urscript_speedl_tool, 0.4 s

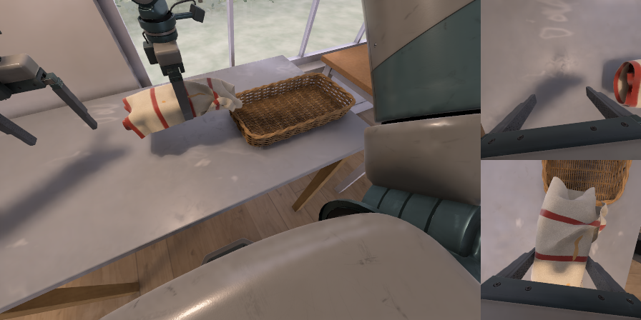R -164 322 421, 0 100 1, 35 1 -94, 113. L -454 322 304, 0 100 0, 92 0 40, 128. Base. Camera 453, 0 83 56, 100 0 0

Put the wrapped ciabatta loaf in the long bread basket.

speedl(in_tool([0.262, 0.019, 0.021, 0.00, 0.00, -0.07]), a=5) # right
rq_move(44) # right
speedl(in_tool([0.000, 0.001, 0.000, 0.00, 0.00, 0.00]), a=5) # left
rq_move(0) # left
set_base([0.000, 0.000, 0.000])
